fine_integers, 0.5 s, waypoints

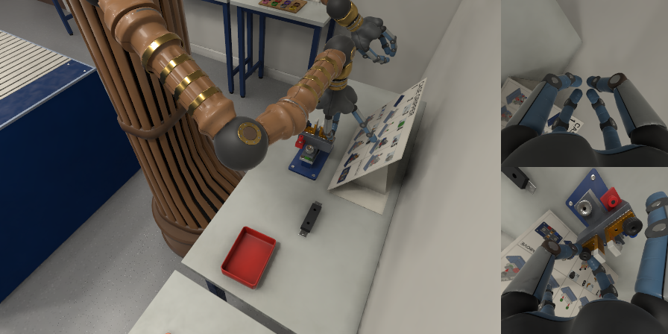R 594 38 158, 15 0 -99, 3 100 0, 19, tips 0 -19 178, 131 0 169, 2 19 178, -132 0 169. L 674 459 239, 75 27 -60, -11 95 29, 19, tips 0 19 179, 20 0 179, 0 -19 179, -19 0 179. Base. Camera 654 -721 845, -27 57 -78, 90 43 0
59354,3772,15797,410,29894,13,1853,0,-1929,17815,13119,6,16862,170,1885,17834,-13197,-8,16894,67383,45928,23852,357,22492,3949,1926,0,1949,17895,2013,-17,17924,5,-1937,17901,-1935,-20,17927,0,0,0

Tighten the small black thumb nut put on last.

59348,3833,15811,11969,27478,-937,385,0,-1027,17346,11731,7,17636,-69,487,17047,-12889,-10,17051,67395,45938,23834,360,22491,3948,1927,0,2028,17882,1987,70,17922,6,-1980,17918,-1942,-18,17924,-7,-4,-1
